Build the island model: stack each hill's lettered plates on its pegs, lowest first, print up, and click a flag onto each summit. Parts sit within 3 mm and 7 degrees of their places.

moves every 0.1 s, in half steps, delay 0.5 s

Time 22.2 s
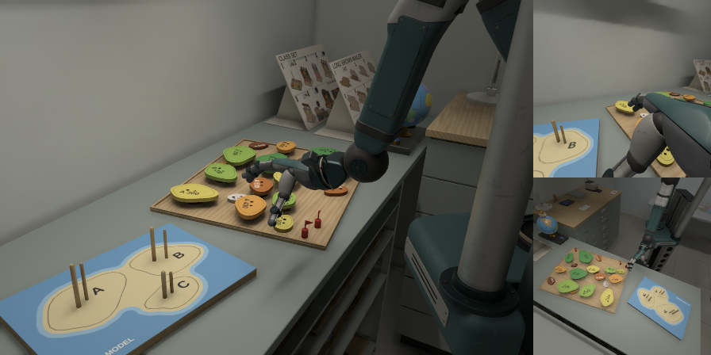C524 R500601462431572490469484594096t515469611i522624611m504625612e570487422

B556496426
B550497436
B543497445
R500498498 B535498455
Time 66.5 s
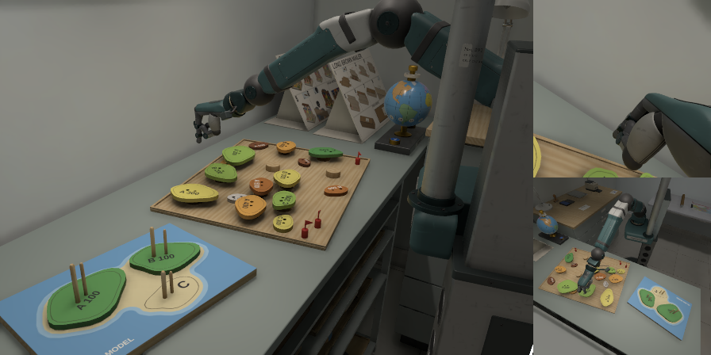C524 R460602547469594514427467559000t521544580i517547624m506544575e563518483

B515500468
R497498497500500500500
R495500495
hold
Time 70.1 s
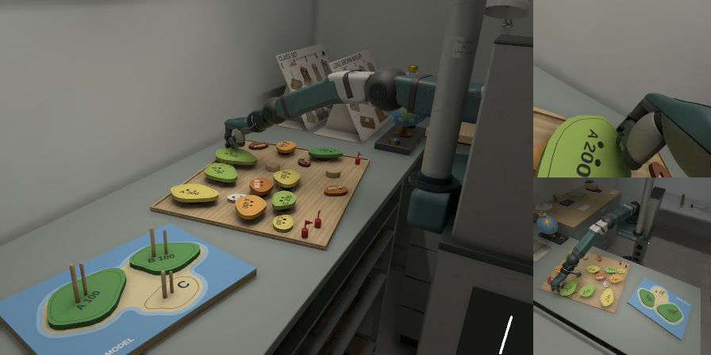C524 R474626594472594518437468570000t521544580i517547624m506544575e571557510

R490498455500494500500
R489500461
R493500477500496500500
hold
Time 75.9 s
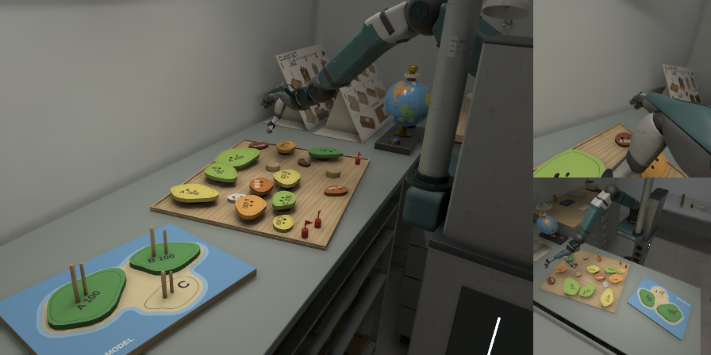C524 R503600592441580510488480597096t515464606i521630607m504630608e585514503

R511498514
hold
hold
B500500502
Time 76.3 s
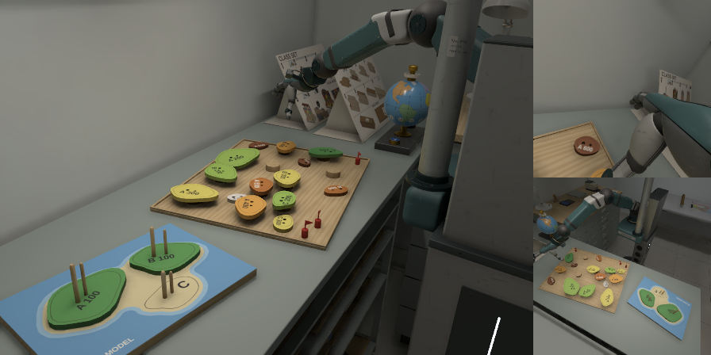C524 R515597612463593509478482596096t515464606i521630607m504630608e589521511

B496500512
B489500529
R497498497500500500500 B482499546
R495498495 B480499554
B482499548
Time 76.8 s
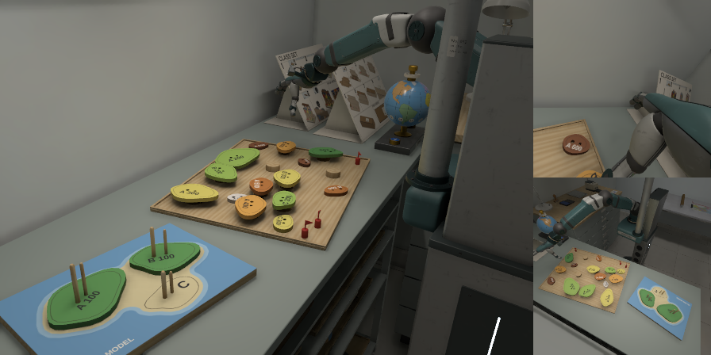C524 R518597615467594508476483596096t515464606i521630607m504630608e590524514

B489500529
R505500503 B492500510
R505500505 B485500497
B469500492
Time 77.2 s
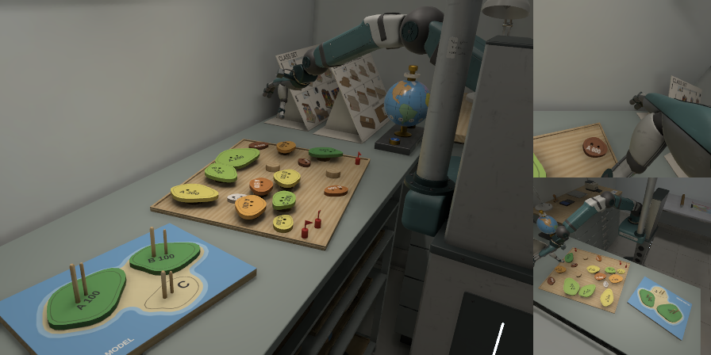C524 R504597605466594506470483594096t515464606i521630607m504630608e583524508

B454500491
R496498493 B445500492
B442500491
B446500491
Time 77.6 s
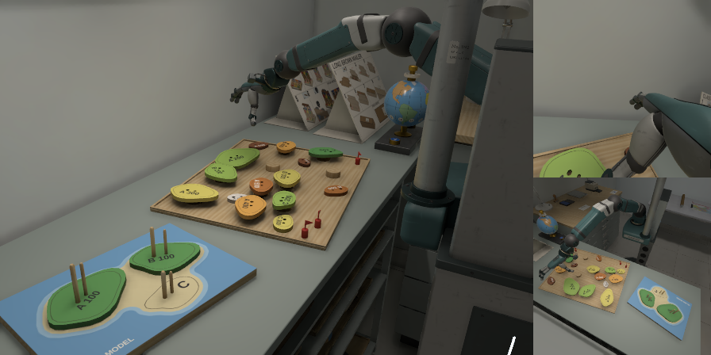C524 R485597588466594503461483591096t515464606i521630607m504630608e573524499

B457500492
B471500495
hold
hold
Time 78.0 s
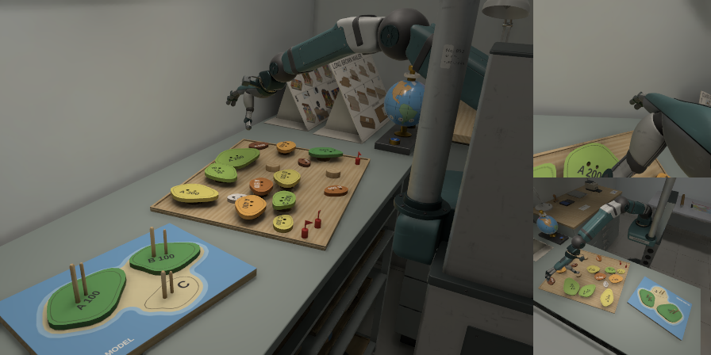C524 R481597576466594504463483591096t515464606i521630607m504630608e567524486

hold
hold
hold
hold
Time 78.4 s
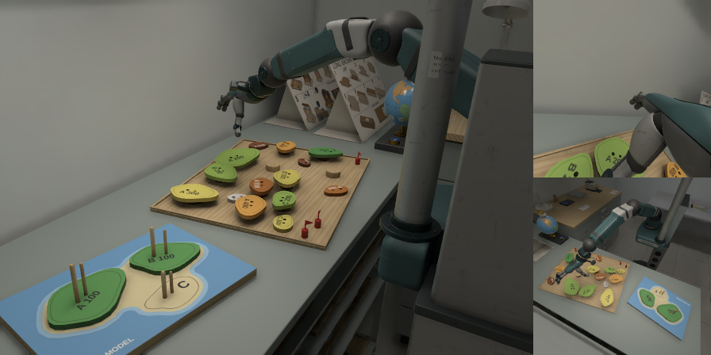C524 R476596563466594504465483592096t515464606i521630607m504630608e560524471

hold
hold
R504502501
R520512516500504500500
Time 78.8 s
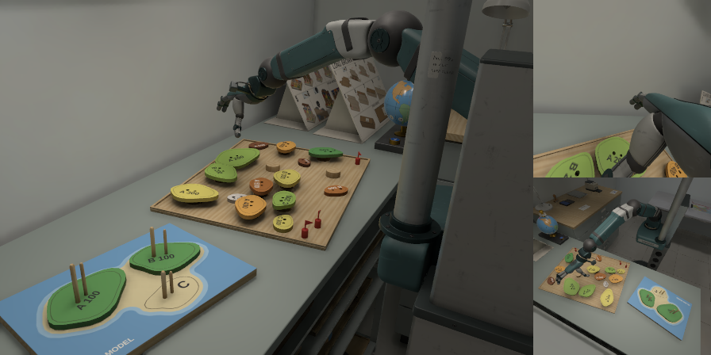C524 R476597563466594504465483592096t515464606i521630607m504630608e560524470

R540522532500508500500
R557534544500510500500
R567540550500512500500
R560536546500510500500
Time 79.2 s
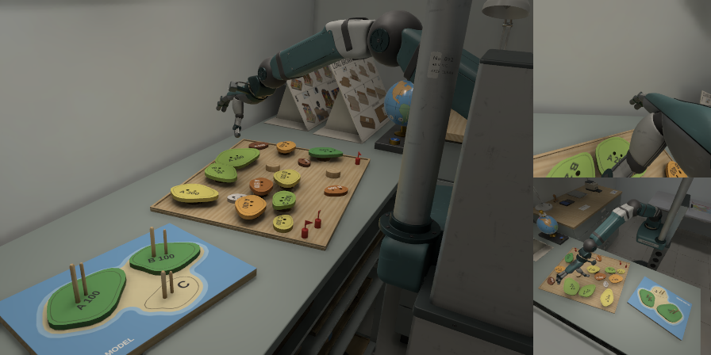C524 R476597563466594504465483592096t515464606i521630607m504630608e560524470

R547526536500508500500
R527514520
R512504507500502500500
hold
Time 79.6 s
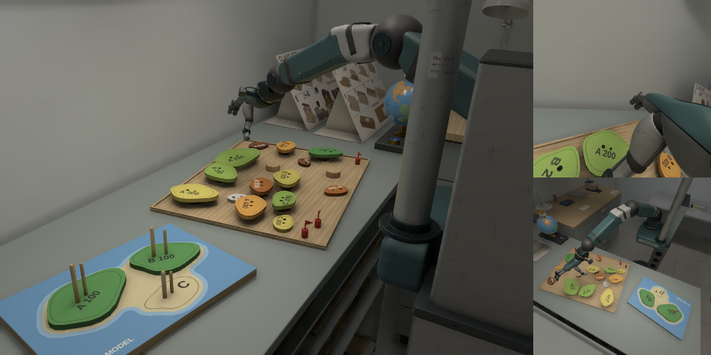C524 R485602570467594506470483594096t515464606i521630607m504630608e562526473

hold
hold
hold
hold
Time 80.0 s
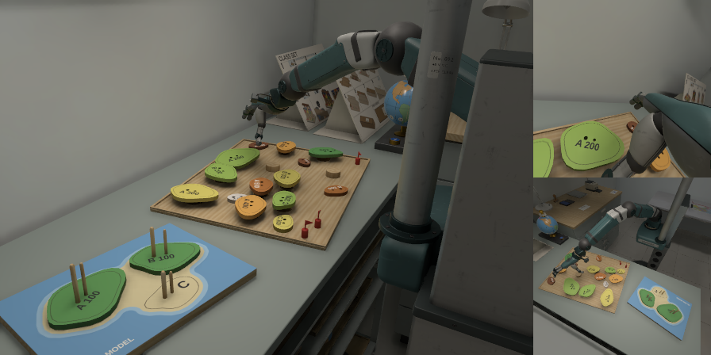C524 R492607576467594508475483595096t515464606i521630607m504630608e565530477

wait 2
Rt500507507i500489509m500489509
Rt500512510i500488510m500488510
Ri500488510m500487510
Rt500508506i500488508m500487508
Rt500505504i500487508m500487508
Rt500504502i500487506m500488505
Rt500504502i500488505m500489503
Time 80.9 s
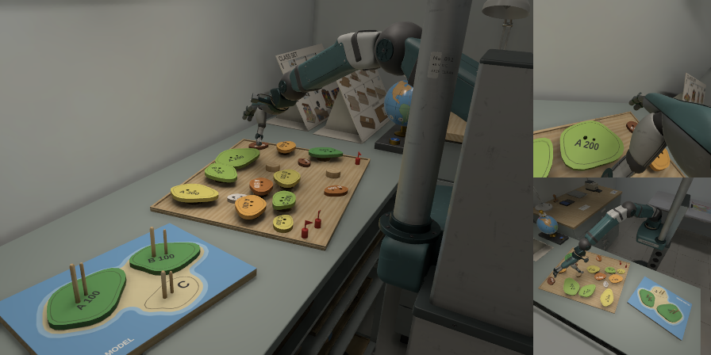C524 R492607576467594508475484595096t515467609i521625611m504626613e565530477

Rt500505503i500495502m500495501
Rt500508504i500497501m500496500
Rt500508504i500498500
Rt500503501i500499500m500499500
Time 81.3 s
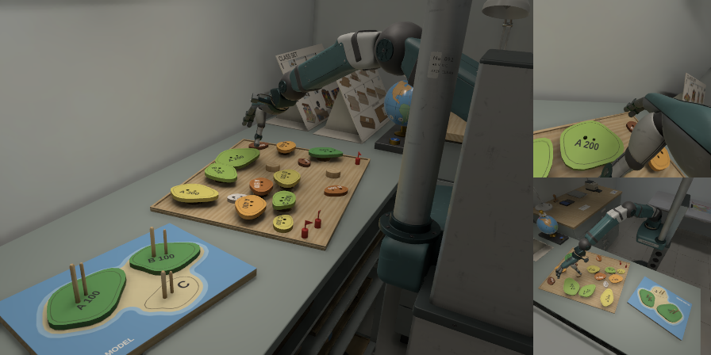C524 R492607576467594508475484595096t515478618i521610622m504609624e565530477

Rt500505501i500496500m500498500
Rt500504501i500499500m500499500
Rt500505502
Rt500504501i500502500
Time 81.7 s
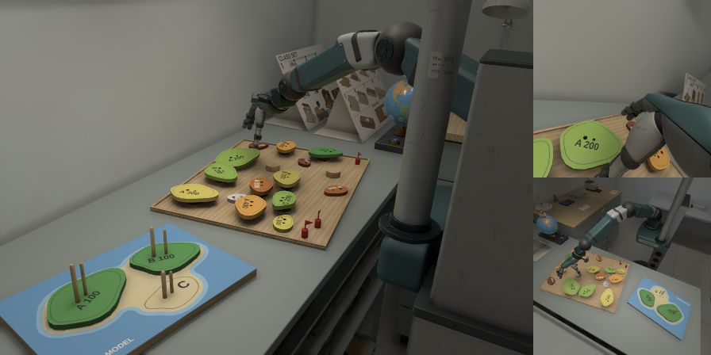C524 R492607576467594508475484595096t515485622i521601626m504601625e565530477

hold
hold
R477510491500498502500
R458522485500496502500
R457532483500494502500
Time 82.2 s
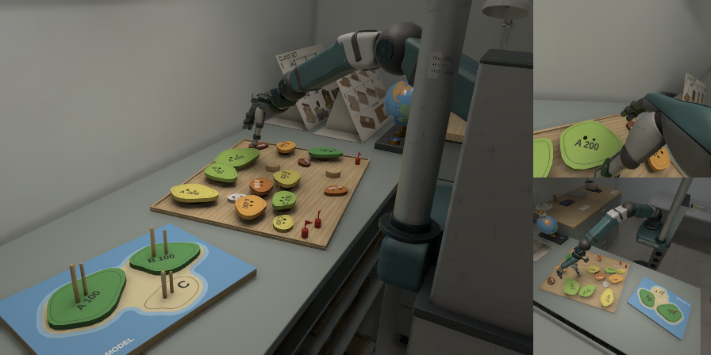C524 R492607576467594508475484595093t515491624i521599626m504600625e565530477

R473532490
R486528493
R491526498
R496526499
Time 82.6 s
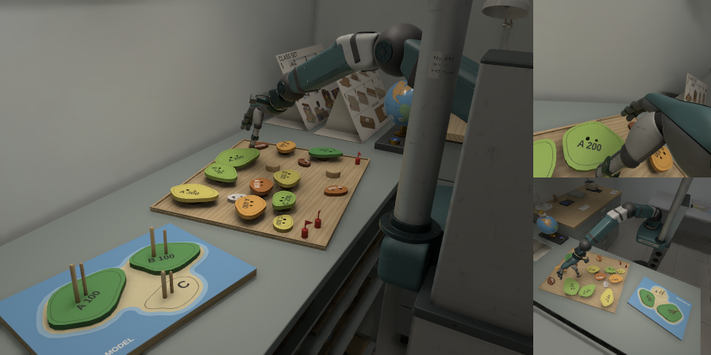C524 R490608575466594507474483595091t515494624i521600626m504600625e565530477

R500528498
R500526500
R500526500
R500526500
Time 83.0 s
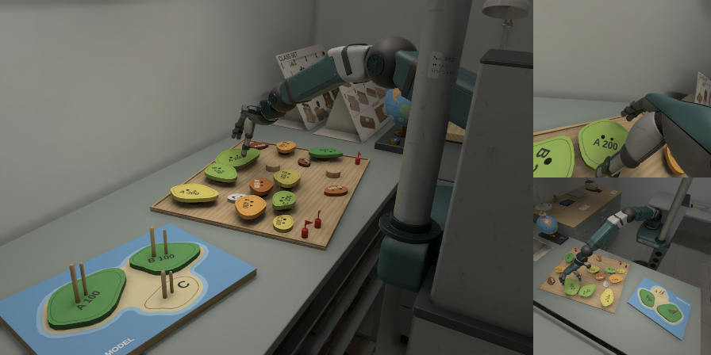C524 R484614573465594507472483595091t515494624i521600626m504600625e561536477

R502526500
R502516500
hold
hold
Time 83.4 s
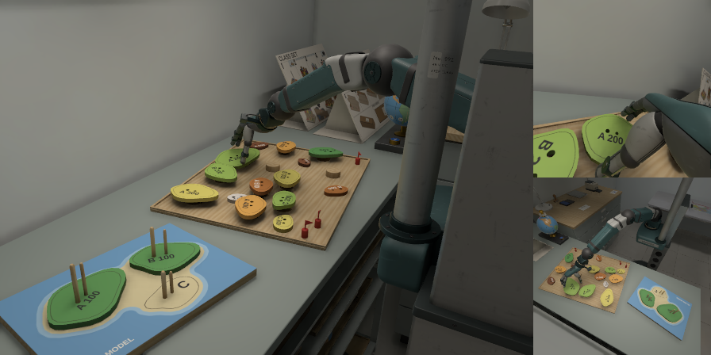C524 R484620573465594507472483595091t515494624i521600626m504600625e561540478

hold
R501504506
R501504514m499500501
R502504518498502499500
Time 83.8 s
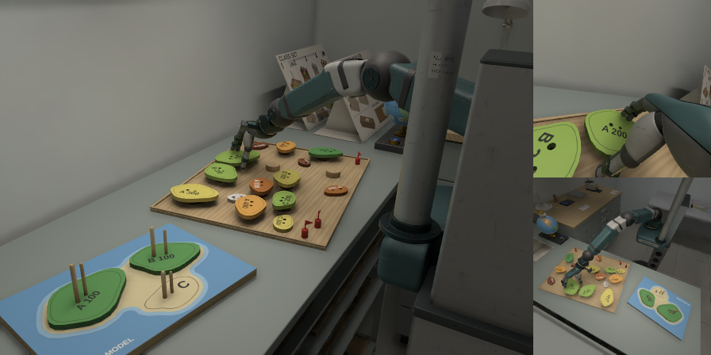C524 R484623573465593507472482594091t515494624i521600626m504600625e560543478

R502504518
R502504518
R504500518500502500500
R504490509
R504474499
